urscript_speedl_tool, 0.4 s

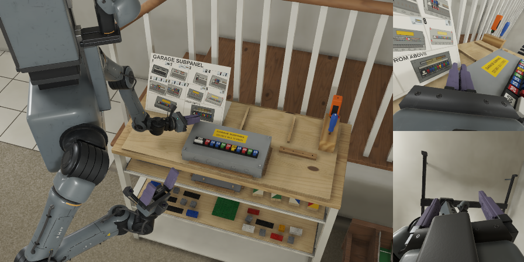R -128 1045 805, 37 -92 8, 58 30 75, 94. L -41 1519 1542, 88 21 43, 44 0 -90, 8. Base. Camera 1625, -2 72 69, 100 3 0

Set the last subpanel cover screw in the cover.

speedl(in_tool([0.000, 0.000, 0.000, 0.00, 0.00, 0.00]), a=5) # right
rq_move(0) # right
speedl(in_tool([-0.008, 0.002, 0.003, 0.00, 0.00, 0.00]), a=5) # left
rq_move(241) # left
set_base([0.000, 0.000, 0.000])
